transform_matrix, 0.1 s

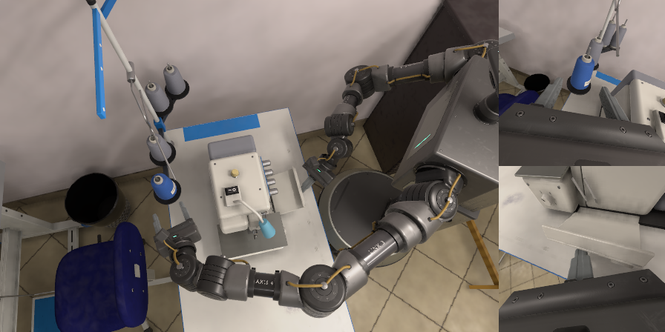R 373 280 54, 22 71 -67, 96 -29 0, 0. L 664 620 300, 77 -49 -42, -54 -84 0, 70. Camera 353 683 1205, 19 -31 -93, -86 -51 -1
right matrix: 0.197 0.956 0.219 0.373 0.640 -0.295 0.709 0.280 0.742 0.000 -0.670 0.054; gripper: 0.000
left matrix: 0.353 -0.538 0.765 0.664 -0.224 -0.843 -0.489 0.620 0.908 0.001 -0.418 0.300; gripper: 0.070

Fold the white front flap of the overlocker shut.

right matrix: 0.198 0.955 0.219 0.389 0.641 -0.295 0.708 0.295 0.741 0.000 -0.671 0.084
left matrix: 0.353 -0.538 0.765 0.664 -0.224 -0.843 -0.490 0.621 0.908 0.002 -0.418 0.299
